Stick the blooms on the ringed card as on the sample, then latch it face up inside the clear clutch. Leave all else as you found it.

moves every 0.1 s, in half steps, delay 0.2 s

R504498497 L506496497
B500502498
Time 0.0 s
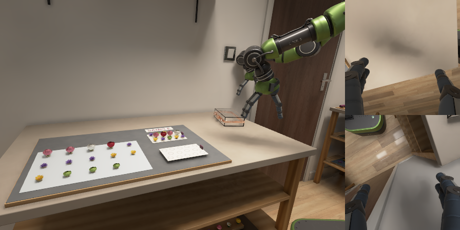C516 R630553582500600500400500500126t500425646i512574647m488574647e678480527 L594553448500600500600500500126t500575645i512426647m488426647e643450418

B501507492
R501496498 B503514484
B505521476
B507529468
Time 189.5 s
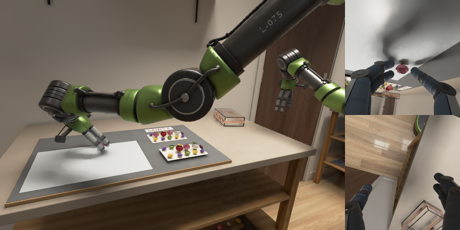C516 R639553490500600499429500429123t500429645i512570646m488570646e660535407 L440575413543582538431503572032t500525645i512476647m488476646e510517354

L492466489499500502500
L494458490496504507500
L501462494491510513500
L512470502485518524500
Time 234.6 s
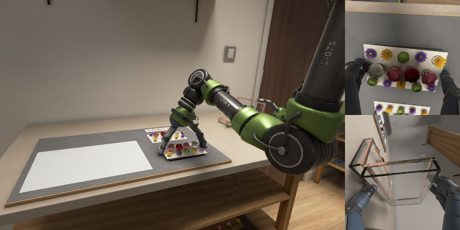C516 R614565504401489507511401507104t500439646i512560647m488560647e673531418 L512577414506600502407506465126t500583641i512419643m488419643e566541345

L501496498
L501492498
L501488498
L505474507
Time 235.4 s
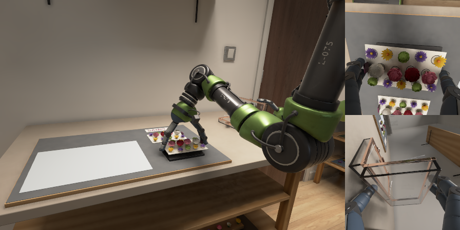C516 R614565504401489507511401507104t500439646i512560647m488560647e673531418 L514572416506600502407506465126t500581642i512420644m488420643e565541347

L576482595501550498500t500495502i500505502m500504502
L580492601501556498500
L580498604499558497500
L580498604501558498500t500498501i500503501
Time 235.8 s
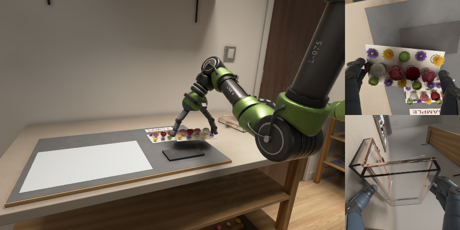C516 R614565504401489507511401507104t500439646i512560647m488560647e673531418 L525567430506600500401506486126t500579643i512423645m488422644e564540354

L580500601501556498500t500501500i500499500m500500501
L557500571501540498500
hold
L509498509
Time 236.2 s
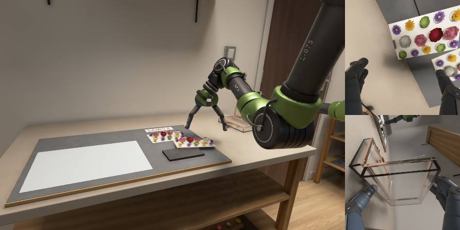C516 R614565504401489507511401507104t500439646i512560647m488560647e673531418 L538567448506600498402507519126t500577644i512425646m488423645e566537363

hold
L499498497500500500500m500500499
hold
Lt500499501i500501500m500501500
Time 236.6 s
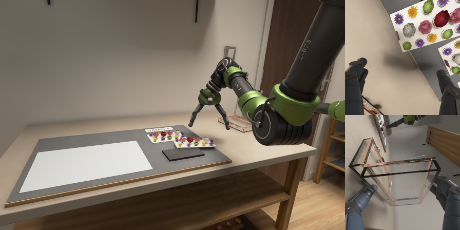C516 R614565504401489507511401507104t500439646i512560647m488560647e673531418 L541567451507600497403507524126t500578644i512424645m488424646e566536366

Lt500498501i500502501m500501501
Lt500497501m500502501
Lt500498501m500502501
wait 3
L500496496500504500500t500498500i500502500m500502500
L500492491500510500500t500490500i500511500m500511500
L499488488500516500500t500488500i500512500m500512500
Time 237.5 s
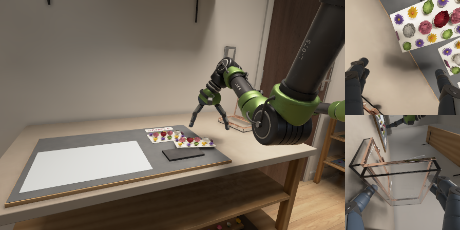C516 R614565504401489507511401507104t500439646i512560647m488560647e673531418 L541567451507600497403507524126t500575645i512426646m488426646e566536366

L499486486500518500500t500489500i500511500m500511500
L498486487500518500500t500489500i500511500m500511500
L499486486500518500500t500489500i500511500m500511500
L499488486498518499500t500489500i500511500m500511500
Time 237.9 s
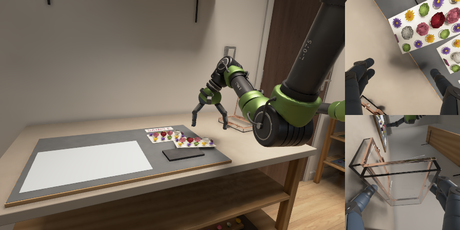C516 R614565504401489507511401507104t500439646i512560647m488560647e673531418 L541565449506600496405507531109t500564646i512438647m488438647e566537365

L500490484498518499500t500489500i500511500m500511500
L500492487498518499500t500489500i500511500m500512500
L500494487500518500500t500489500i500512500m500512500
L499494488500518500500t500489500i500512500m500512500
